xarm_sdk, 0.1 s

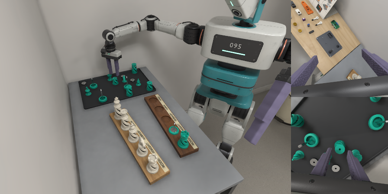R 246 -685 889, 0 1 -100, 10 -100 -1, 45. L 701 186 1220, 55 -14 -82, 38 -83 40, 128. Camera 1008 80 1506, -65 -44 -62, -55 84 -1
right.set_servo_cartesian([246.4, -685.4, 889.3, -179.4, 0.1, 5.6])
right.set_gripper_position(299)
left.set_servo_cartesian([701.2, 186.2, 1220.0, 154.0, -24.0, 35.5])
left.set_gripper_position(850)

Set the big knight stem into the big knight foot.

right.set_servo_cartesian([247.4, -685.8, 888.1, -180.0, 0.1, 5.7])
left.set_servo_cartesian([701.2, 186.1, 1220.2, 154.0, -23.9, 35.5])
